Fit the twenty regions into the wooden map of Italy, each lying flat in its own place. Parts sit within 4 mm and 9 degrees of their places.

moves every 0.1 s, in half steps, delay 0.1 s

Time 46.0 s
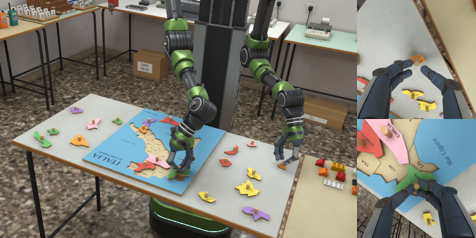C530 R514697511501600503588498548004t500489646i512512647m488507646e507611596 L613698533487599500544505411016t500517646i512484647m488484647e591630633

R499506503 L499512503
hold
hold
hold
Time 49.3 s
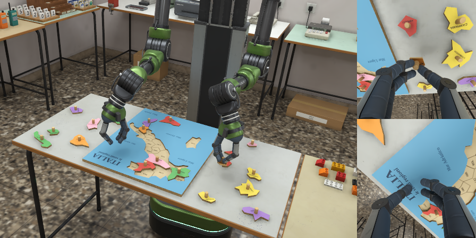C530 R449689541501600501583498556016t500483646i512517647m488516646e485630634 L549687514488599498574508433003t500510646i512488647m488493646e586630602

R378506559499494503500 L379506465503478501500
R379508558 L381506466501480502500
R389508556498496501500 L390506471501482502500
R402508550 L404506475501484502500
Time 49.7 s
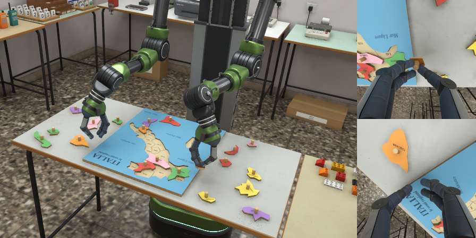C530 R427691551501600500581499558016t500483646i512517647m488516646e481630637 L527688508488599498582509444003t500510646i512488647m488493646e570623586

R425506538498496501500 L426504480501486502500
R447504528 L448504485501490502500
R470500517 L471502492
R486498509501500502500
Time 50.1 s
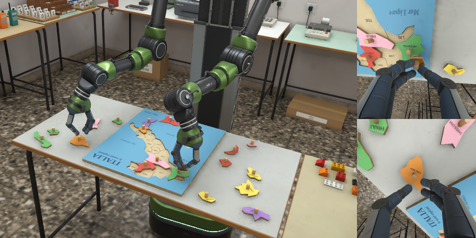C530 R415692557501600500580499560016t500483646i512517647m488516646e479630638 L516689504488599497586509450003t500510646i512488647m488493646e563618580

hold
hold
hold
hold
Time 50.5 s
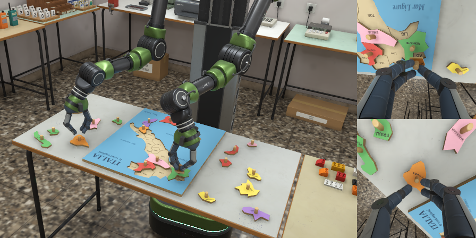C530 R413692558501600500580500560016t500483646i512517647m488516646e479630637 L514689504487599497586510451003t500510646i512488647m488493646e561616579

hold
R504498498 L503498501
L505498502
hold
R504498500
L503498501
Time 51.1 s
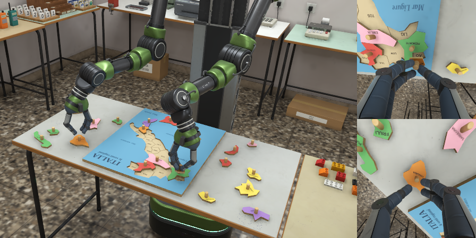C530 R413692557501600500580500560016t500483646i512517647m488516646e479630637 L514689504487599497586510451003t500510646i512488647m488493646e562617579

hold
hold
R501508502 L503502501501494493500
R502520504 L500506500503488488500
R502530504 L500518500503488488500
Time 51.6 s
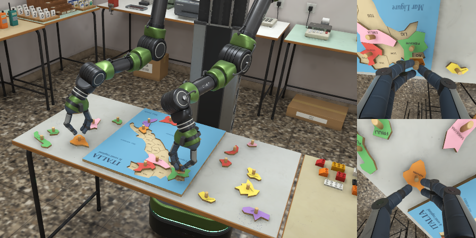C530 R414692557500600500580500560016t500483646i512517647m488516646e479630637 L514689504488599497587509451003t500510646i512488647m488493646e561616578

R501532502 L500530500
R501530502 L501540502
R503524501 L504542503
R503518501 L503532501
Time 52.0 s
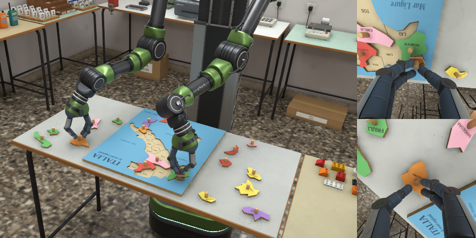C530 R413698557501600500580499560016t500483646i512517647m488516646e479629637 L514694504494600498590505456003t500510646i512488647m488493646e557612575

R503510501 L503522501
R503506501 L503512501
L501506502
hold
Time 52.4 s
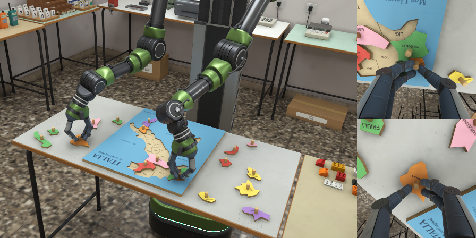C530 R414700557501600500580499560016t500483646i512517647m488516646e478629637 L514698503494600498590505456003t500510646i512488647m488493646e556610573

R501498502
hold
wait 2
Rt500505499i500495499m500497500 Li500504499
Rt500506499i500494499m500496500 Lt500499500i500501500
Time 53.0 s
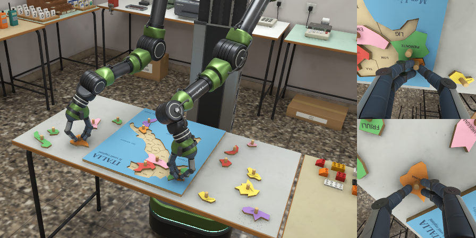C530 R413701557501600500580500560016t500483646i512516647m488516646e478629637 L514699503493600498590505456003t500510646i512488647m488493646e555610573

Rt500506500i500494500m500496501 Lt500501500i500499500m500499500
Rt500505500i500495500m500496500 Lt500502500i500498500m500497500
Rt500499500i500501500m500495500 Lt500504500i500497500m500496500
Rm500494500 Lt500505500i500496500m500495500
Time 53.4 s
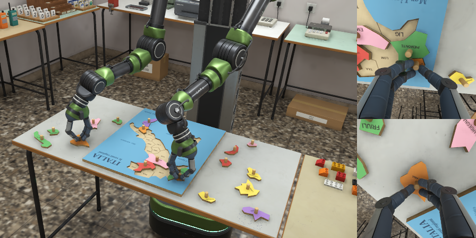C530 R413700557500600500580500560006t500488646i512512647m488511647e478629637 L514699504494600498590505456006t500512646i512486647m488491646e555610573

Rm500495500 L503498501t500506499m500494500
Rt500503499i500497499m500499499 Lt500503499i500499499
hold
Lm500498501
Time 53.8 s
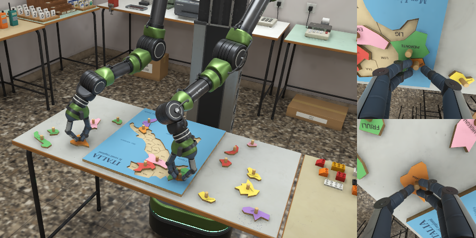C530 R413701557501600500580500560004t500488645i512512647m488506646e478629637 L514699503493600498590505456016t500517646i512483647m488485646e555610573

L503494501
L503476501
R503494501 L503456501
R503476501i500497499 L510454497
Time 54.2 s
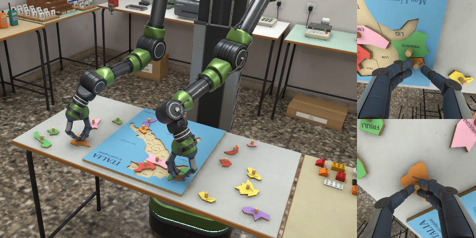C530 R413701557501600500580499560004t500489645i512512647m488507646e478629637 L514697503493600498590505456017t500517646i512484647m488484647e556610573

R504456500 L519464493498502501500
R513442498500502500500 L537478484498506501500
R527440496500504500500 L550482474498508501500
R551448491500510500500 L567486463498512501500
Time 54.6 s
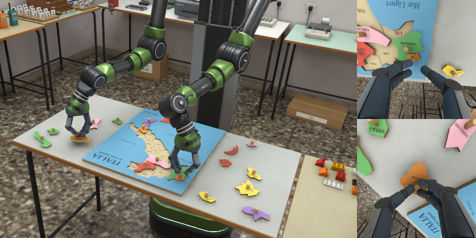C530 R414694557501600500580500559004t500489645i512512647m488507646e479630637 L517692502493600498589505454017t500517646i512484647m488484647e559613575

R574458484502514499500 L575486457499514503500
R600472478502520499500 L584490453499514503500
R616480473501524497500 L586490452498514501500
R627486472501526497500 L587492451496514502500
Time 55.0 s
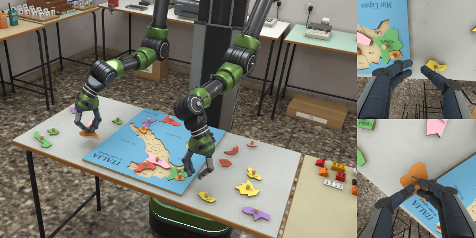C530 R426688554501600500585499553004t500489645i512512647m488507646e482630639 L529690495492600498585506448017t500517646i512484647m488484647e566616576

R628488471501526497500 L586494452496516502500
R631492472503526496500 L586494452496516502500
R630494470503526496500 L586498452498516501500
R630496470503526496500 L586500452498516501500
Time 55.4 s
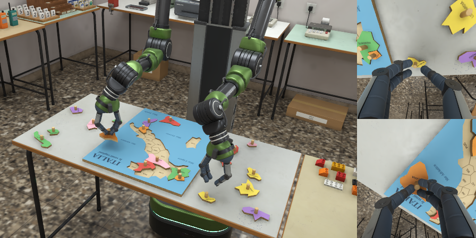C530 R447686550502600501592498540004t500489645i512512647m488507646e486631640 L543689487491600497580506441017t500517646i512484647m488484647e572618575

R630500470504526498500 L586502452496514502500
R631502472502526499500 L586502452496514502500
R630504470502526499500 L586504452496514500500
R629506473501526497500 L584506453496516500500
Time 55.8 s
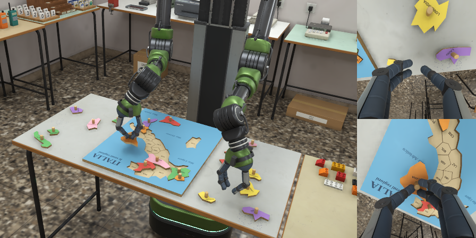C530 R468687545503600502597497526004t500489645i512512647m488507646e489630635 L557690478490599497575506434017t500517646i512484647m488484647e578618572

R627508472503526496500 L582508454496516502500
R617510475503524496500 L577508456496514502500
R604508476503520496500 L568506462498512501500
R581508483501516497500 L553506472498510501500
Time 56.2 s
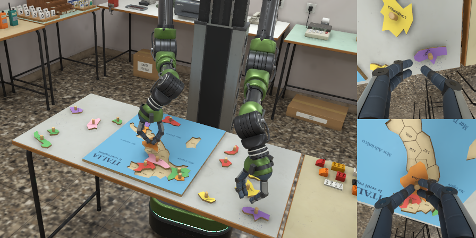C530 R488688540504600503599496512004t500489645i512512647m488507646e493628628 L570691470488599497569506428017t500517646i512484647m488484647e583617568

R557504490502512499500 L538504482
R531502496 L520500490
hold
hold
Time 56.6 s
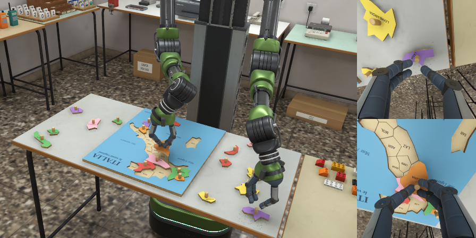C530 R498689538504600503600495505004t500489645i512512647m488507646e497626622 L576692467488599497566506425017t500517646i512484647m488484647e586615565

R501500502499500498500 L501498502
hold
hold
R497518504496500502500 L497508504
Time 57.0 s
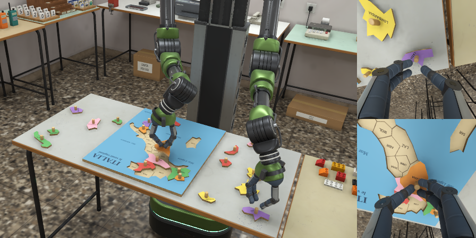C530 R498689538505600503600495505004t500489645i512512647m488507646e497626622 L576692467488599497566505425017t500517646i512484647m488484647e586615565

R497536504495502504500 L495520504
R496548506 L495528504
R499546503497502504500 L497532504
R501534502 L499528503
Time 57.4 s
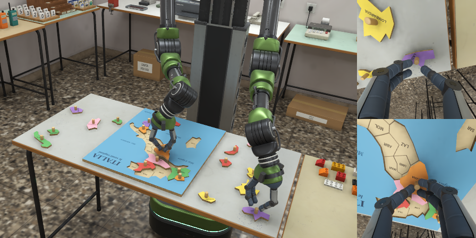C530 R498695538503600501600497504004t500489645i512512647m488507646e497626622 L576695467488599497566505425017t500517646i512484647m488484647e585615564

R500522500 L499524503
R501512502 L501516502
R499506503 L499512503
R499504503
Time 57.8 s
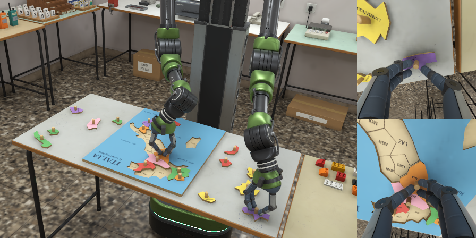C530 R498699538503600501600497504004t500489645i512512647m488507646e497626622 L576700467488599497566505425017t500517646i512484647m488484647e585613562

hold
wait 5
L497496504
hold
hold
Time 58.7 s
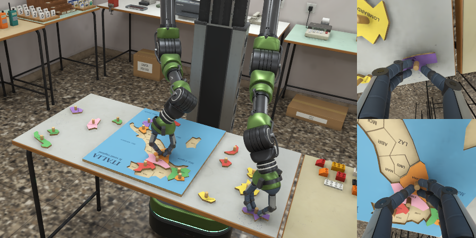C530 R498699538503600501600497504004t500489645i512512646m488507646e497626622 L575700467488599497566505425017t500517646i512484647m488484647e585613562

hold
hold
Rt500501500i500499500 Lt500495500i500505500m500505500
Rt500499500i500499500
Rt500498500i500502500m500502500 Lt500495500i500505500m500506500
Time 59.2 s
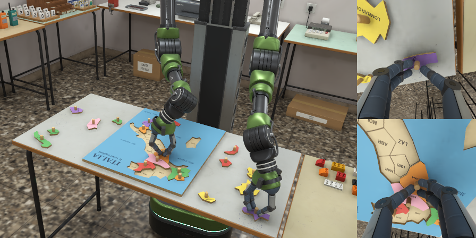C530 R498699538503600501600497504004t500489645i512512647m488507646e497626622 L575700467488599497566505425012t500515646i512486647m488486647e585613562

Rt500497500i500503500m500503500 Lt500495500i500505500m500506500
Rt500496500i500504500m500505500 Lt500499500i500501500m500506500
Rt500497500m500506500 Lm500506500
Rt500498500i500501500 Lt500497499i500503499m500501499
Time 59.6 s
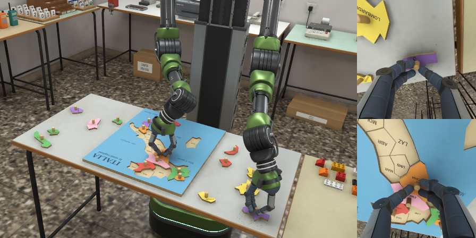C530 R498699538503600501600497504012t500484645i512516647m488512646e497626622 L575700467488599497566505425005t500512646i512488647m488493647e585613562

Rm500504501
R501486502t500499500 L499486503t500496499i500504499m500499499
R499464503 L499466503
R496452506 L495448507497502499500
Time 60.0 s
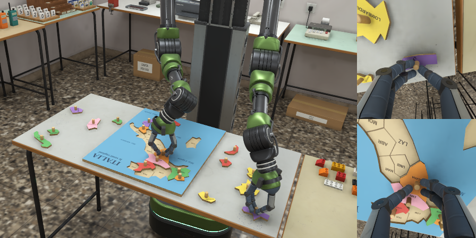C530 R498698538503600501600497504015t500483645i512516647m488515647e497626622 L575700467488599497567505426003t500511646i512488647m488493646e585613562

R488456512 L487440515499504498500
R475470521499498498500 L474442533499506498500
R458480532499494498500 L455454550502510499500
R440484542497490499500 L436466571502514499500
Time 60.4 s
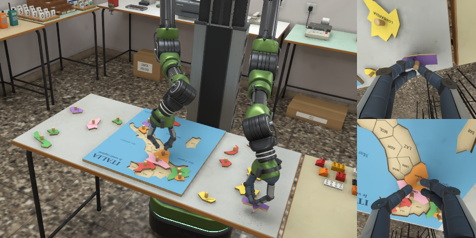C530 R495692540503600501600497505015t500483645i512516647m488515647e495628626 L572690471489599496564505424003t500510646i512488647m488494646e585618570

R427486551497488499500 L422476587502516499500
R418488560497488499500 L412484598502518499500
R413490564496486497500 L407488603502518499500
R413492564496486497500 L406492605502520499500
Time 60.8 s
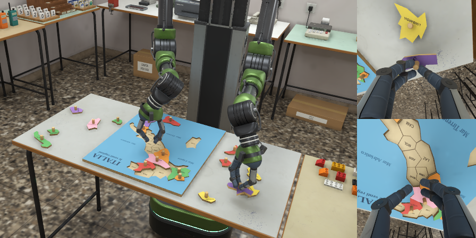C530 R484690548504600500599496511015t500483645i512516647m488515647e493630634 L560687483489599498558505419003t500510646i512488647m488493646e583623579

R413494564495486498500 L406492605503520501500
R413494564496486500500 L408494604503520501500
R413496564496486500500 L407496603504520500500
R413496564496486500500 L407498603504520500500
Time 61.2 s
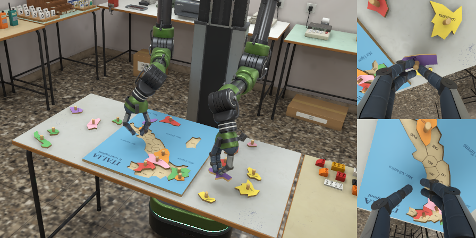C530 R468689559506600497598495520015t500483645i512516647m488515647e490632650 L543686502490599500547505412003t500510646i512488647m488493646e582628594

R413498564496486500500 L406498603503520501500
R412498562496488500500 L408498604503520501500
R415500563497488499500 L408500604503520501500
R415500563497486499500 L408500604503518501500
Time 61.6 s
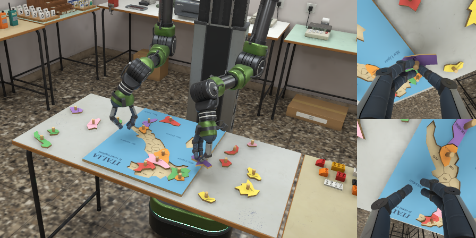C530 R454689569507600496596494527015t500483645i512516647m488515647e492632659 L528686519490599503537506407003t500510646i512488647m488493646e581629601

R415502563497486499500 L407502603503518501500
R412504562496486500500 L408504604503520501500
R413504564496486500500 L408506604503520501500
R413506564496486500500 L408506604503520501500
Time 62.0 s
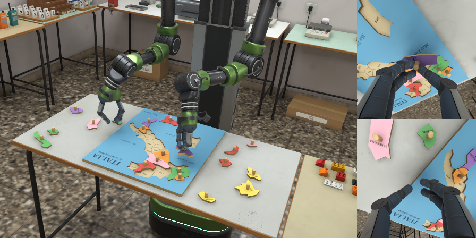C530 R442689578509599495594494534015t500483645i512516647m488515647e495631662 L515686533490599505528507404003t500510646i512488647m488493646e580630604

R415506563496486500500 L407506603504520500500
R419508562496488502500 L412508598504518500500
R427508555496490502500 L419508590504516503500
R438506546496490502500 L436508575504514503500
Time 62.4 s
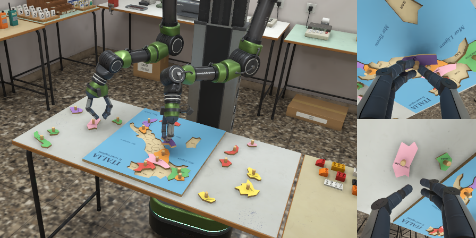C530 R428691588510599493591494541015t500483645i512516647m488515647e498631661 L499688550491599507518509402003t500510646i512488647m488493646e576629606

R454504533 L452504557
R471502523 L469502537501508502500
hold
hold
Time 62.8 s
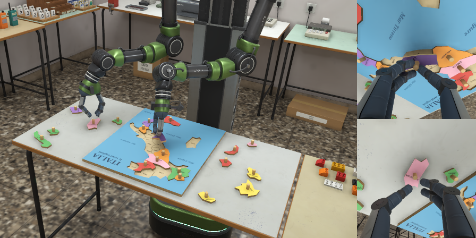C530 R420692593510599492589495545015t500483645i512516647m488515647e498631659 L491689559491599508512509401003t500510646i512488647m488493646e573628607

R501498502
hold
R501498502500498500500
hold
hold
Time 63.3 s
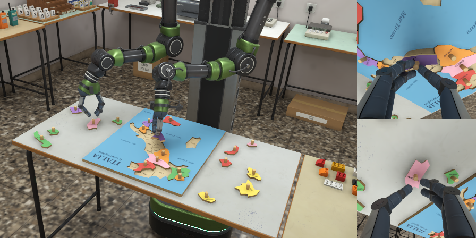C530 R420692593510599492589495545015t500483645i512516647m488515647e498631659 L491689559491599509512510401003t500510646i512488647m488493646e573628608

hold
hold
hold
L503500501
L504500500
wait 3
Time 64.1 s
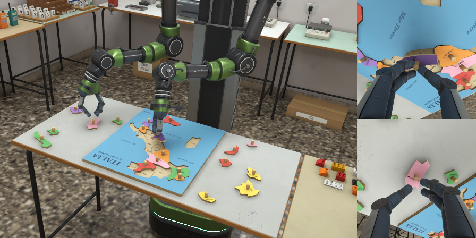C530 R419692593510599492589495546015t500483645i512516647m488515647e498631659 L491689559491599509512510401003t500510646i512488647m488493646e573629608

R504510500 L502516499503496501500
R506520499 L502534499503494501500
R506530499 L502546499503494501500
R504532500 L500546500
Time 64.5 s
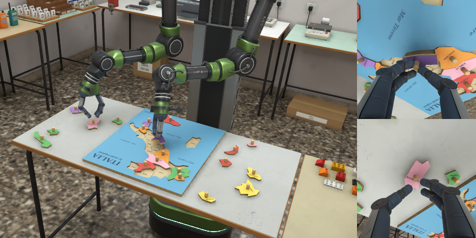C530 R420694593510599492589495545015t500483645i512516647m488515647e498631659 L491693559490599510514511402003t500510646i512488647m488493646e572628607

R503530501 L503534501
R501524502 L504522503500502500500
R501518502 L504512503
R501512502 L504508503
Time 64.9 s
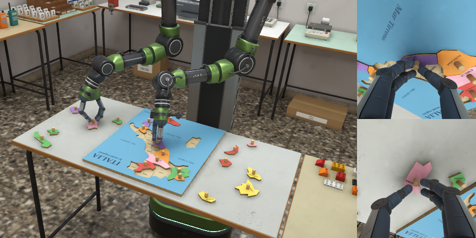C530 R420699593510599492589495546015t500483645i512516647m488515647e497631659 L491698559490599510514511402003t500510646i512488647m488493646e572628607

hold
R502502499
hold
hold
hold
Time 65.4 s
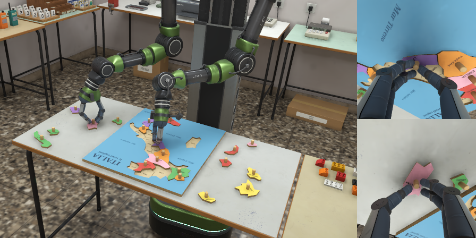C530 R420700593510599492589495546015t500483645i512516647m488515647e497631658 L491699559491599510513511402003t500510646i512488647m488493646e572628607

Rt500504500i500496500m500496500 Lt500499500
Ri500495500m500495500 Li500501500
Rt500504500i500495500m500495500 Lt500501500i500499500m500499500
Rt500504500i500494500m500495500 Lt500502500i500498500m500497500
Rt500505500i500494500m500495500 Lt500504500i500496500m500496500
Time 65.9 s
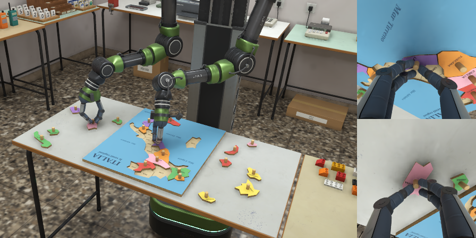C530 R420700593510599492589495546006t500487645i512511647m488510647e497631658 L491699559491599510513511402005t500512646i512486648m488493646e572628607

Rt500499500i500500499m500494500 Lt500505500i500495500m500495500
Rt500502499i500497498m500499499 Li500497500m500494501
Ri500496498m500500499 Li500500499
Rt500504499m500500499 Lm500496500
